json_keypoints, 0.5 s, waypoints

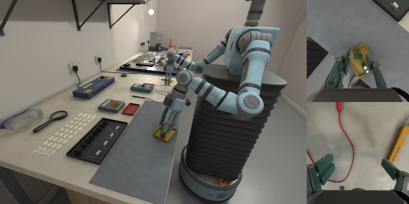R 455 -212 27, 0 0 -100, 0 -100 0, 120. L 364 434 69, 26 22 -94, 65 -76 0, 45. Camera 290 955 479, 21 -85 -49, -96 -26 3
{"right": {"points": [455.1, -211.7, 147.4, 455.2, -141.8, 27.4, 455.2, -281.8, 27.5]}, "left": {"points": [333.2, 406.9, 181.9, 385.2, 408.7, 68.9, 343.1, 458.6, 69.2]}}

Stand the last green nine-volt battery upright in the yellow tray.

{"right": {"points": [454.9, -211.9, 147.2, 455.1, -142.0, 27.1, 455.0, -282.0, 27.2]}, "left": {"points": [303.2, 386.2, 257.7, 380.1, 360.1, 145.0, 288.8, 466.3, 145.1]}}
